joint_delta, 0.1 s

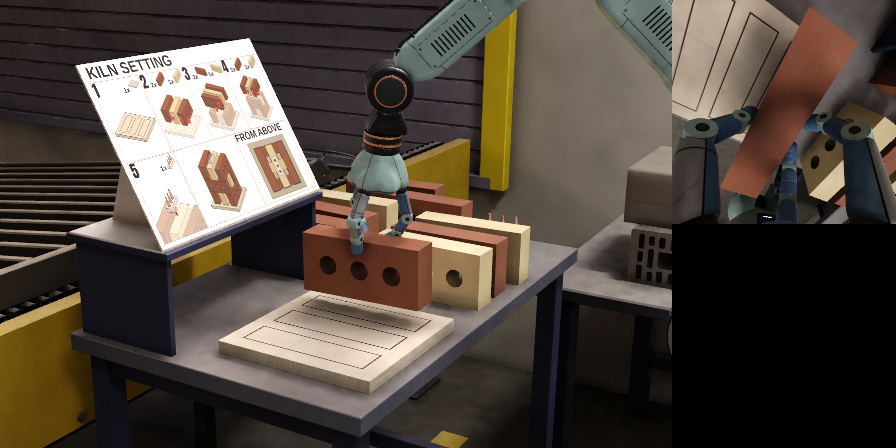R joints -30 28 95 -12 42 123, 462 262 147, 12 1 -99, 9 -100 1, 47, tips 0 -41 147, 23 17 144, -16 18 143. Torso joints 198. Base. Camera -407 1524 633, 57 -77 -29, -80 -60 0

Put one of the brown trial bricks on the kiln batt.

R505501510509481501485t500542481i499474492m505469489 B500500500
